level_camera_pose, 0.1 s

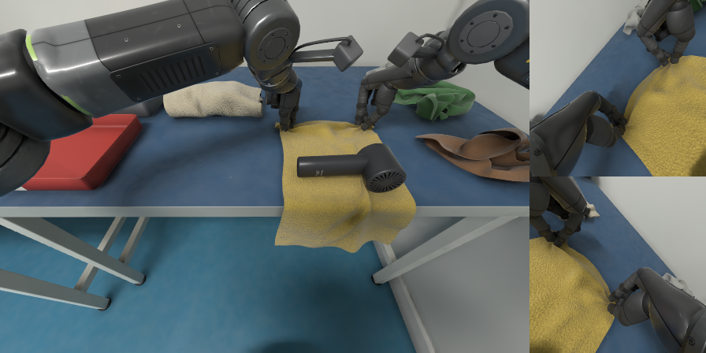R 225 236 376, 0 100 1, -31 -1 95, 0, tips 19 34 124, 24 51 126, 5 48 123, -10 43 56, -22 42 51. L 47 237 365, 1 100 1, -34 1 -94, 0, tips 16 -41 122, 25 -51 126, 7 -51 122, -10 -43 56, -22 -42 51. Base. Head 0 20. Camera 1034, 0 75 66, 100 0 0
R556559344500600501469499595000t500500500i500500500m500500500r500500500l500500500 L512559341501600501466501406000t500500500i500500500m500500500r500500500l500500500 B500500500 E500500

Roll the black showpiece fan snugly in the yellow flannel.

R556561343500600500469500595000t501534484i493481491m499488493r499500500 L512561341500600500466500406000t503471486i493519490m498509495l501501501
